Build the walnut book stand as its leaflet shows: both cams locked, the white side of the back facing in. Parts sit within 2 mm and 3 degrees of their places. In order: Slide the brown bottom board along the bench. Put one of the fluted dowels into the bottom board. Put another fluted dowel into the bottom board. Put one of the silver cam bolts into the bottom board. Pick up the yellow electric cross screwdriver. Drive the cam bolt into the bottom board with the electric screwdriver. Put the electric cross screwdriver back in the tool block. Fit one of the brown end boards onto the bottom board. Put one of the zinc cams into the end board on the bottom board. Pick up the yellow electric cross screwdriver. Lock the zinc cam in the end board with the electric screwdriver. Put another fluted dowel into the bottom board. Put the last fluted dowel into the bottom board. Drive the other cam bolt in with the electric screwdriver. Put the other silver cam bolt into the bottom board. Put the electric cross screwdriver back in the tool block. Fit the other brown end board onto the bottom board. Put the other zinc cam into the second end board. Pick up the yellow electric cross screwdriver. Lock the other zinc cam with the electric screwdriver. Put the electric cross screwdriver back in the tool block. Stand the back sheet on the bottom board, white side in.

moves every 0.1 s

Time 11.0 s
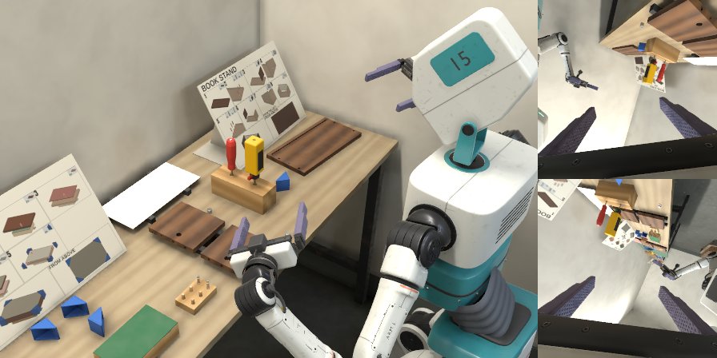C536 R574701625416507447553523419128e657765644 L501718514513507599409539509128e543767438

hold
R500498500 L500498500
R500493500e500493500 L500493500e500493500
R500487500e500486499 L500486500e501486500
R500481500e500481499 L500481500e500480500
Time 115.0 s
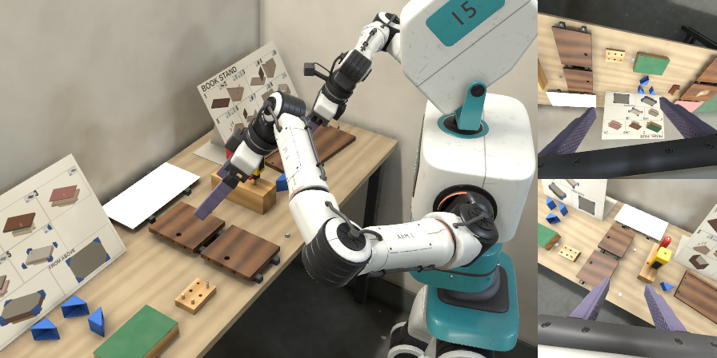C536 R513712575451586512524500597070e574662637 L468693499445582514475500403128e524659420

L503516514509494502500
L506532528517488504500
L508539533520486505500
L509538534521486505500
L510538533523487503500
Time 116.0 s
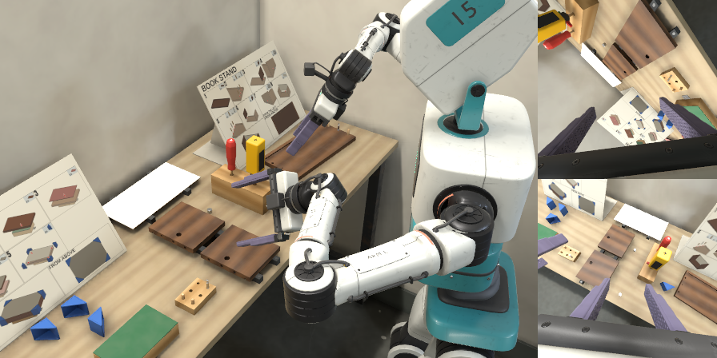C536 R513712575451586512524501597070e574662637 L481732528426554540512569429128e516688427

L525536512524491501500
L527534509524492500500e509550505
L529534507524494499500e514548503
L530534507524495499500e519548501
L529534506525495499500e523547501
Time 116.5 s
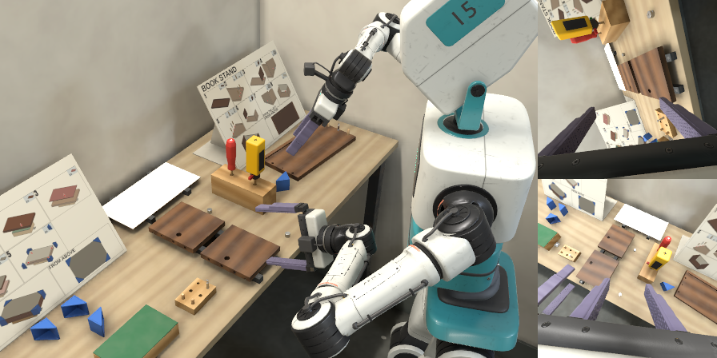C536 R513712575451586512524501597070e574662637 L496751533420534550520593469128e522715429

L528531505523496498500
L518519503514499499500
L506505502
L500500501500500500500
hold
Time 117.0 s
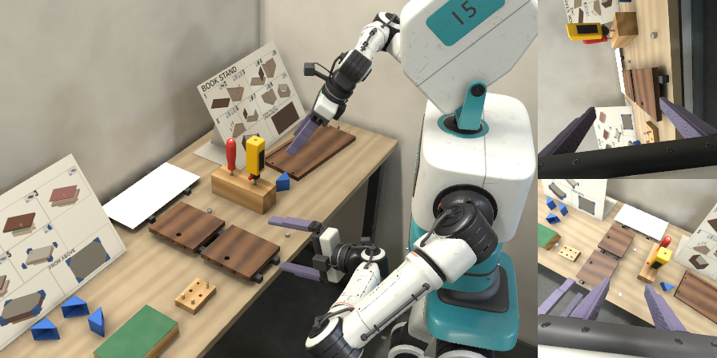C536 R513712575451586512524501597070e574662637 L502758534419526553522597486128e528727430

hold
hold
hold
L492506504
L485513509500501500500
L484516511
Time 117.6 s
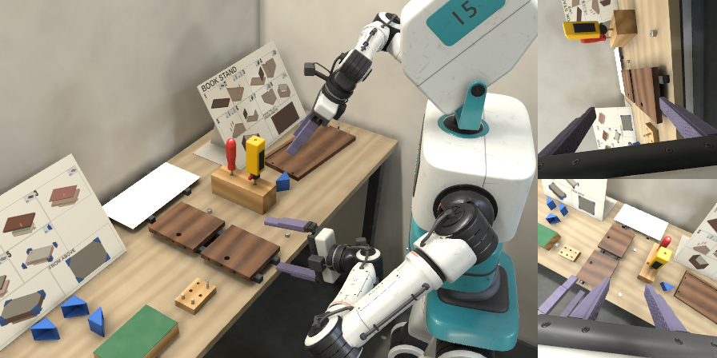C536 R513712575451586512524500597070e574662637 L499761536420526553521597486128e528727431

L487516509
L489516508
L489515507
L488509508
L488503509e494497508
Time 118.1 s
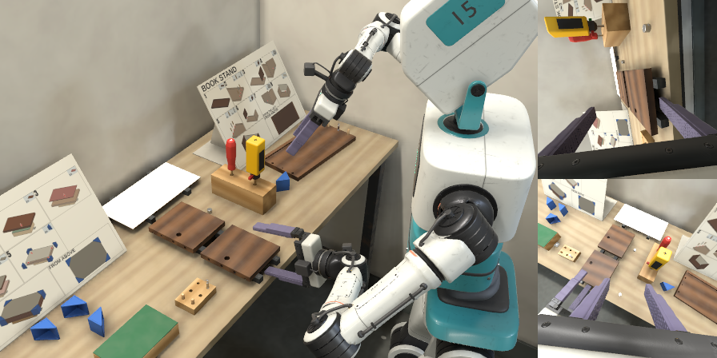C536 R513712575451586512524500597070e574662637 L492768540420526554521597486128e528728435

L487501509
L488501508499500499460
L491502505497500496460
L496503502496500493460
L500503500497500495500
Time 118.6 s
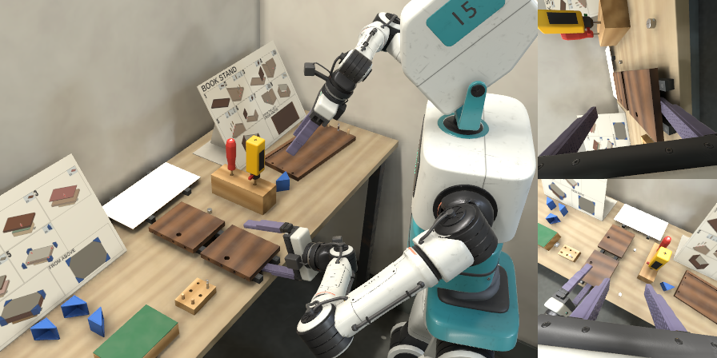C536 R513712575451586512524500597070e574662637 L487769543422533553528594482111e524726437

L500499500499500499460
L501499500500500500460
L500499500500500500460
L500500500500500500460
L500499500500500500460
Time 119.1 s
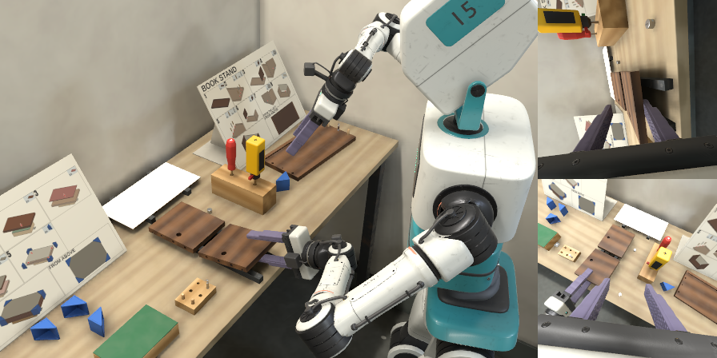C536 R513712575451586512524500597070e574662637 L487769543422534552529594481049e524725438

L500500500500500500460
L500500500500500500460
L500500500500500500460
L500500500500500500475
hold
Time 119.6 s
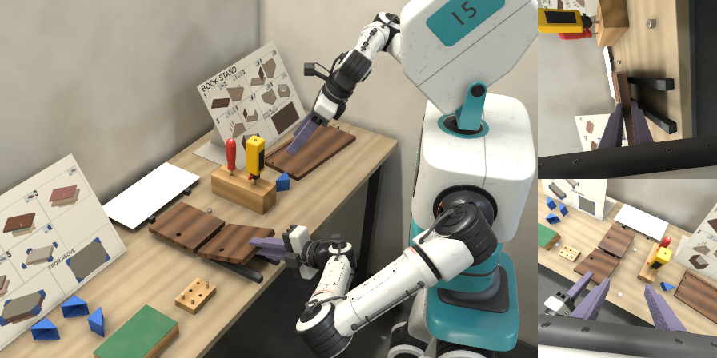C536 R513712575451586512524500597070e574662637 L487769543422534552528594481016e524725437

hold
hold
R495496500507485494485 L501485500
R491491499514469489500 L501469500500500499500e492485497
R489488498516463487500 L503460499506499498500e494486493
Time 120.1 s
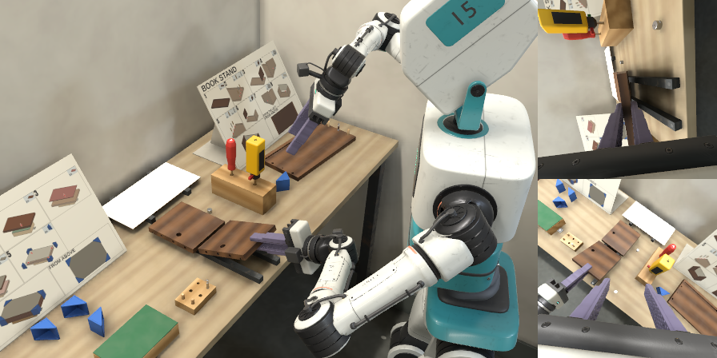C536 R511710575455589510501489599070e573661635 L488763543422535552530593481016e523722437

R490489499515462488500 L510462497513498496500e501495488
R490490499514462489500 L519470493523497491500e511506481
R490491499512461489500 L526477492531496487500e519515476
R489493498511460489500 L527481493534496484500e523518476
R489496498510460490500 L526482497534497483500e523516480
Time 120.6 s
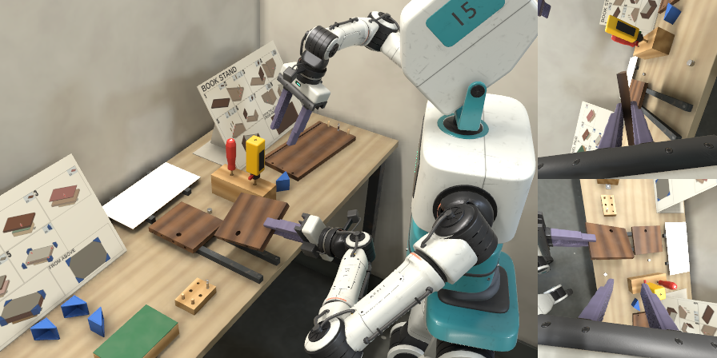C536 R505705574470595506432475568055e567659630 L499748540425525561548584524016e529726426

R490500499509460490500 L522483505534499482500e520515488
R490503500508460490500 L517483514534500481500e516517497
R489506500507460490500 L511483522533500480500e513520507
R489508499506459491500 L508482528532501480500e511521514
R490510499504459491500 L506482531532503479500e510520517
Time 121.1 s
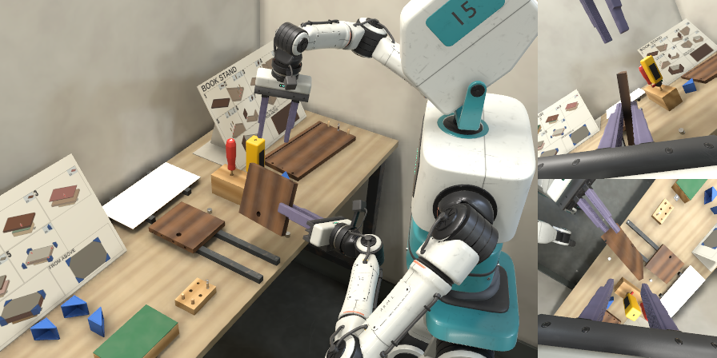C536 R499707574487599503401487498055e559661623 L507739549431508572570533564016e538736427

R490510499503459492500 L505484530530504480500e510518517
R490511499501458492500 L503490518518503488500
R490510499500461493500 L502496506506501496500
R494506500500476496500
R498502500500492499500
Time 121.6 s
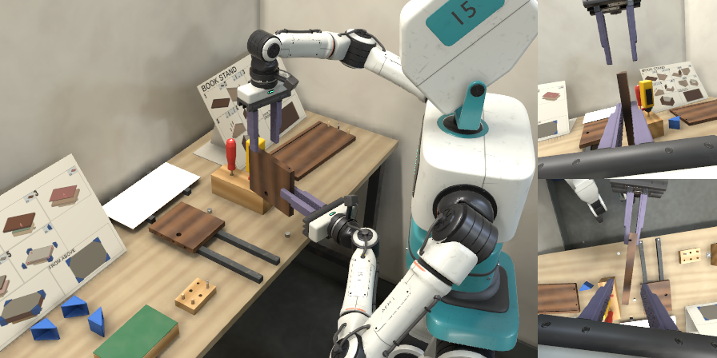C536 R494712573500600500424500435055e553665616 L508734557434501576576500566016e540740432

hold
hold
R500511499500500500500
R500523498500499500500 L500500499501500501500
R500533499
